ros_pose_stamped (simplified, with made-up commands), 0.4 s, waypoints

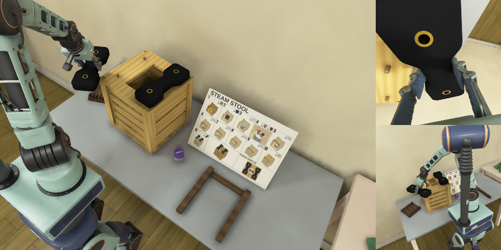R 437 291 346, 40 25 -88, -52 86 1, 55. Base. Camera -123 -533 1116, 55 32 -78, 56 -82 6
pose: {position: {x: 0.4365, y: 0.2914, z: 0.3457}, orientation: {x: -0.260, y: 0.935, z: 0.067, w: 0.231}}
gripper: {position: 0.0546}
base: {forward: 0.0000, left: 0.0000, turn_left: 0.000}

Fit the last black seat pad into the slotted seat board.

pose: {position: {x: 0.5350, y: 0.2116, z: 0.3799}, orientation: {x: -0.041, y: 0.969, z: 0.010, w: 0.245}}
gripper: {position: 0.0448}
